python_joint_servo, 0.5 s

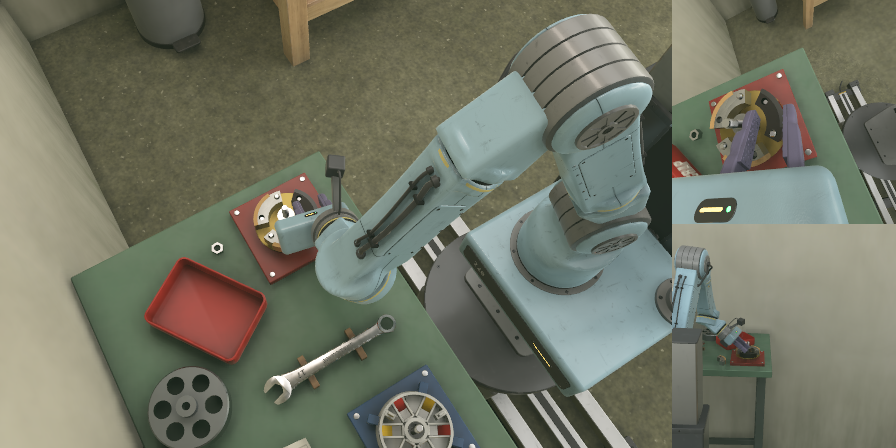R joints 18 22 8 126 -88 73 -58, 414 -223 886, -16 -77 -62, -98 21 -1, 28. Torso joints 381. Camera 590 115 1692, -20 -34 -92, -86 51 1
arm.servo_j([0.307, 0.376, 0.139, 2.196, -1.539, 1.268, -1.006])
arm.gripper.move(0.028)
torso.move(0.381)

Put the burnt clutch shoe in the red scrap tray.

arm.servo_j([0.305, 0.409, 0.136, 2.209, -1.559, 1.248, -0.949])
